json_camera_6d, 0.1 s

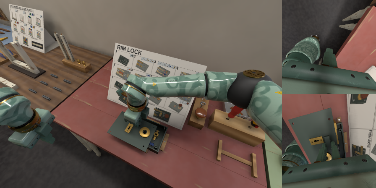R -15 121 562, 0 67 75, 45 -67 60, 16. L -333 168 477, 0 67 75, 21 -73 65, 0. Base. Head 0 48. Camera 565, 0 -67 -74
{"right": {"position": [-0.015, 0.121, 0.562], "rotation": [-0.893, -0.336, 0.300, 0.450, -0.665, 0.595], "gripper": 0.016}, "left": {"position": [-0.333, 0.168, 0.477], "rotation": [-0.977, -0.158, 0.141, 0.211, -0.729, 0.651], "gripper": 0.000}, "base": [0.000, 0.000, 0.000], "head": [0.000, 0.838]}

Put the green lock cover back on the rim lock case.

{"right": {"position": [-0.003, 0.118, 0.561], "rotation": [-0.893, -0.336, 0.299, 0.450, -0.662, 0.599], "gripper": 0.000}, "left": {"position": [-0.332, 0.168, 0.477], "rotation": [-0.977, -0.158, 0.140, 0.212, -0.729, 0.651], "gripper": 0.000}, "base": [0.000, 0.000, 0.000], "head": [0.000, 0.838]}
